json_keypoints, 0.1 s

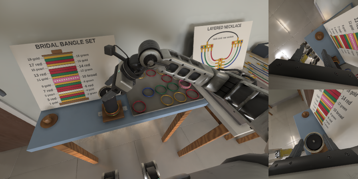R 391 37 160, 14 69 -71, 98 -19 0, 67. L 357 354 227, 0 0 -100, 70 -71 0, 60. Base. Head -11 48. Camera 117 -16 452, 65 -13 -75, -20 -98 0
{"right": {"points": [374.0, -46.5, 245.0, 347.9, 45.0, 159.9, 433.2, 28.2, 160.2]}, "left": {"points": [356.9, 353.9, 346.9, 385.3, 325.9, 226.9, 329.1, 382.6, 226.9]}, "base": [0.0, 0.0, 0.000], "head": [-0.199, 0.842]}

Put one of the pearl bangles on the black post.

{"right": {"points": [374.0, -46.8, 221.7, 350.5, 44.2, 136.6, 430.9, 28.4, 136.9]}, "left": {"points": [356.9, 353.9, 347.0, 385.3, 326.0, 227.0, 329.2, 382.6, 227.0]}}
